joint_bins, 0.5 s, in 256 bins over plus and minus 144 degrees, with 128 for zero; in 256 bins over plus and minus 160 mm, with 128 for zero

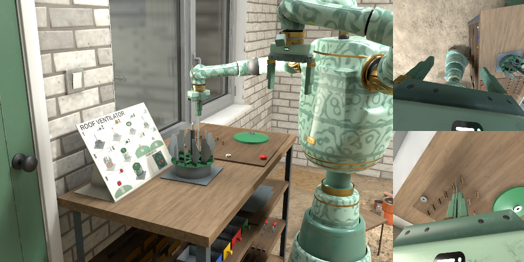R joints 36 77 -34 67 111 -101 -88, 377 -654 145, 0 -3 -100, -97 -24 1, 1. L joints 133 50 -105 102 -106 124 -147, 421 260 434, 0 0 -100, 43 -90 0, 110. Torso joints 407. Base. Camera 1010 1202 621, -30 -91 -28, -95 32 0

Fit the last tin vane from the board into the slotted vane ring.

137 120 126 143 121 118 134 0 128 128 128 128 128 128 128 255 128 128 128 128
